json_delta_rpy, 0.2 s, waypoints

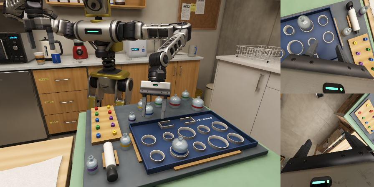R 393 -90 1130, 0 0 -100, 0 100 0, 110. L 471 474 916, 50 6 -86, 10 -99 -1, 59. Base. Camera 956 593 1207, -87 -30 -38, -33 94 0

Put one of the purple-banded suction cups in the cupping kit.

{"right": {"position": {"x": -0.3, "y": 0.1, "z": 0.2}}, "left": {"position": {"x": -26.8, "y": -48.7, "z": -8.0}, "rotation": {"roll": -0.5, "pitch": 0.1, "yaw": 0.0}}, "base": {"forward": -0.2, "left": -0.2, "turn_left": 0.0}}
